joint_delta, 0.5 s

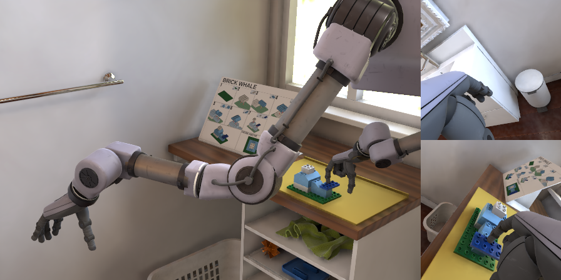R joints -53 6 112 -37 -32 64, 159 -339 76, 3 -1 -100, 85 -53 3, 48, tips 15 4 124, 24 90 125, 5 43 74, -11 40 66, -27 37 59. L joints 21 19 73 22 -58 -7, 593 424 153, 0 0 -100, -100 0 0, 96, tips 15 12 123, 26 -105 124, 5 -106 125, -16 -106 122, -40 -102 103. Torso joints 644. Base. Camera -148 1189 758, 43 -84 -34, -89 -46 1

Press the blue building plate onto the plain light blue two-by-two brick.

R501499527544463453501t500501500i500500500m500500500r500500499l500500500 L500500502500498501500
